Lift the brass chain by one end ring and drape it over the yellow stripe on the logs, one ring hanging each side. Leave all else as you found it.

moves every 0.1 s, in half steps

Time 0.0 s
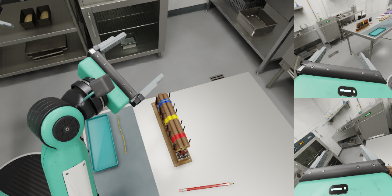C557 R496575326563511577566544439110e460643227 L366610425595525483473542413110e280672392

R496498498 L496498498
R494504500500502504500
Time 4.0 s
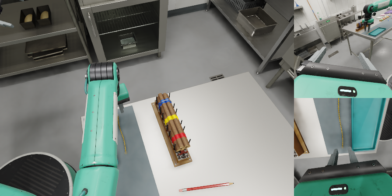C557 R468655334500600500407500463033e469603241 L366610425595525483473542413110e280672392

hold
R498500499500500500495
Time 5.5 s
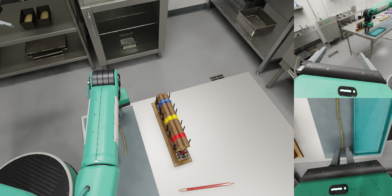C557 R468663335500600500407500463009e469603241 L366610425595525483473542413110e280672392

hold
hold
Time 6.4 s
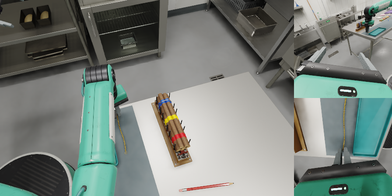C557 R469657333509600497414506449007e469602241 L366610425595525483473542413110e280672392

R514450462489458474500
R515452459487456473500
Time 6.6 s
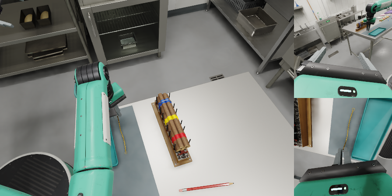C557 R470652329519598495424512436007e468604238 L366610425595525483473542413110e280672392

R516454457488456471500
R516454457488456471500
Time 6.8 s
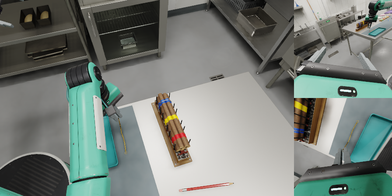C557 R472647324530595495437516424007e468609235 L366610425595525483473542413110e280672392

R516452457488456471500
R516450457486456470500
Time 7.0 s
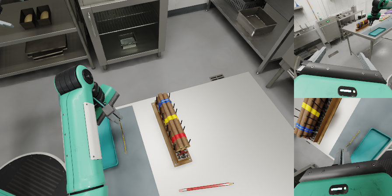C557 R474642319540592497453518414007e467616232 L366610425595525483473542413110e280672392

R515452459487458473500e488548478
R515452463487458473500e484526470
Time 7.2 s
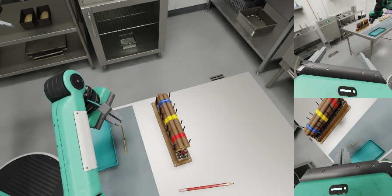C557 R476637315549587500469518406007e466623230 L366610425595525483473542413110e280672392

R512450466487460473500e484518465
R510444470487458473500e484524470
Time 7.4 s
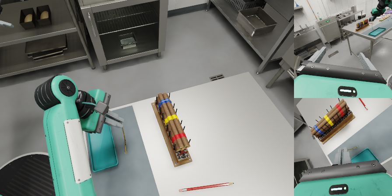C557 R477632312557582505486515402007e464625226 L366610425595525483473542413110e280672392

R508440475487458473500e487528475
R506438481488458471500
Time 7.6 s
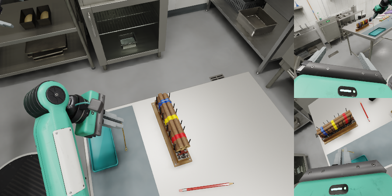C557 R478626309563577511503511401007e462628223 L366610425595525483473542413110e280672392

R503438488489460474500
R500448494491466479500
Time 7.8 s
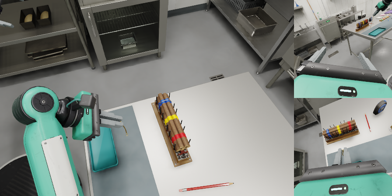C557 R479620307568571518520506402007e461631222 L366610425595525483473542413110e280672392

R499460497494474484500
R498474499496482490500
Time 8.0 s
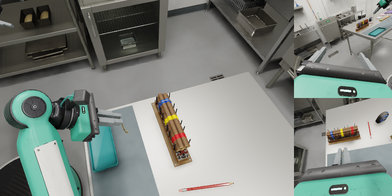C557 R479615307570567523530502405007e460632221 L366610425595525483473542413110e280672392

R496484498497490492500
R496492498
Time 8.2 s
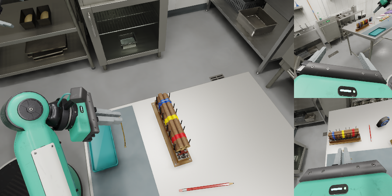C557 R479614307571565526534500406007e460633221 L366610425595525483473542413110e280672392

hold
hold
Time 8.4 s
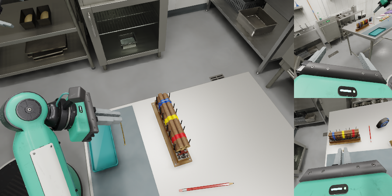C557 R479614307571565526534500406007e460633221 L366610425595525483473542413110e280672392

hold
hold
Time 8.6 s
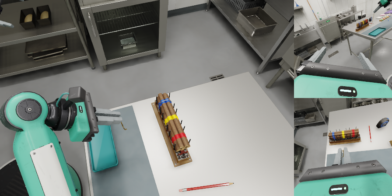C557 R479614307571565526534500406007e460633221 L366610425595525483473542413110e280672392

hold
hold
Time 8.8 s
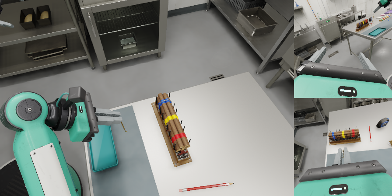C557 R479614307571565526534500406007e460633221 L366610425595525483473542413110e280672392

hold
hold
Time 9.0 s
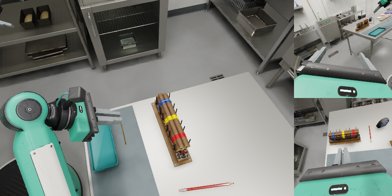C557 R479614307571565526534500406007e460633221 L366610425595525483473542413110e280672392

hold
hold
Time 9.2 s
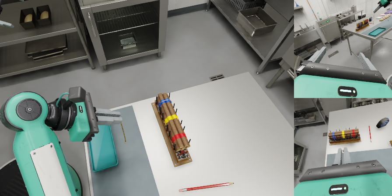C557 R479614307571565526534500406007e460633221 L366610425595525483473542413110e280672392

hold
hold
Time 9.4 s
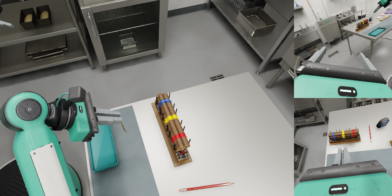C557 R479614307571565526534500406007e460633221 L366610425595525483473542413110e280672392

hold
hold
